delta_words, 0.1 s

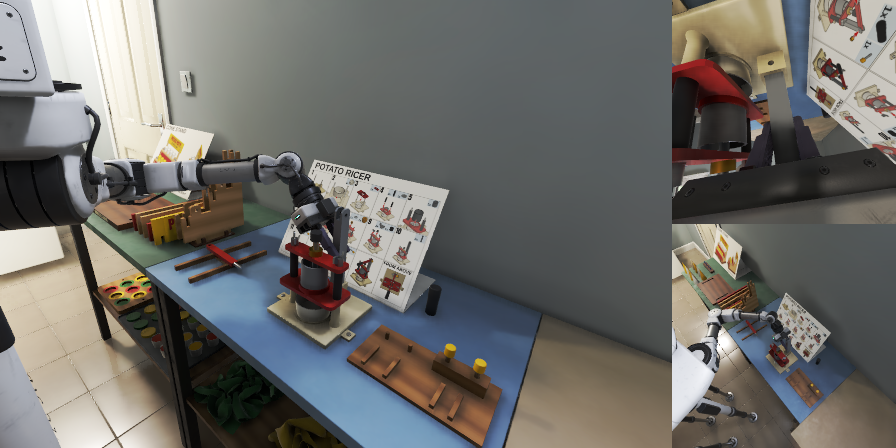R 27 326 626, 55 71 -44, 62 0 78, 28. Base. Camera 456, 2 38 92, 100 -6 0

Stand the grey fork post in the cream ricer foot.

R left 1 down 5 away 1 close 28 B500500500
